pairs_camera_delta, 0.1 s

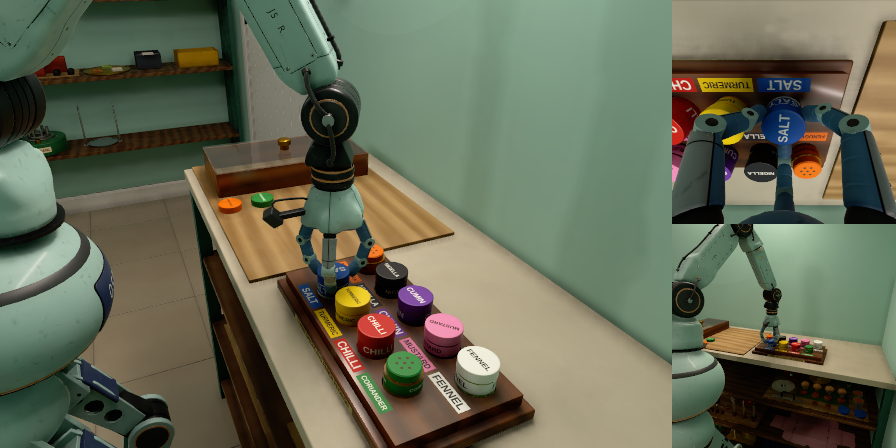R -4 75 767, 0 88 47, 11 -47 88, 44, tips 0 -30 146, 26 15 146, -26 16 145. Base. Camera 494, 0 -88 -47

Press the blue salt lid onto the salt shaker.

position x=+0 y=-4 z=-2 grip=+6 thumb thumb_x=+0 thumb_y=-4 thumb_z=+0 index index_x=+3 index_y=+2 index_z=+0 middle middle_x=-3 middle_y=+2 middle_z=+0
